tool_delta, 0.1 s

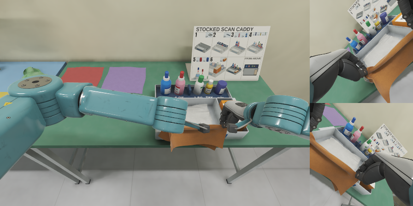R 251 434 280, 1 100 -1, 1 1 100, 0, tips 19 42 123, 22 53 126, 5 42 123. L 47 435 282, 0 100 0, -1 0 -100, 0, tips 19 -43 123, 22 -56 126, 5 -42 122. Base. Head 0 49. Camera 576, 0 75 66, 100 0 0

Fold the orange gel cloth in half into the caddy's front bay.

R500519516503501500500t500527486i497477489m500493496 L500481517496500500500t501472486i497523489m500505497 E499500
